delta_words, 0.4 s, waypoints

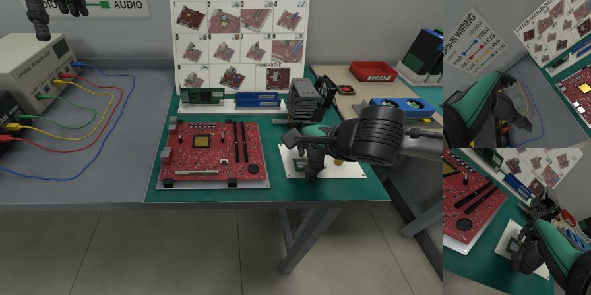R 189 383 321, 0 100 4, 1 -4 100, 17, tips 17 24 107, 17 69 107, 6 43 74, -10 40 66, -22 39 60. L -243 104 376, 0 100 0, 2 0 -100, 96, tips 15 12 123, 21 -106 124, 4 -106 125, -12 -107 122, -28 -104 102. Base. Camera 402, 0 72 70, 100 -1 0

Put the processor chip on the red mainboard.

R down 9 open 1t500500500i500500500m500500500r500500500l500500499 L right 0 B500500500
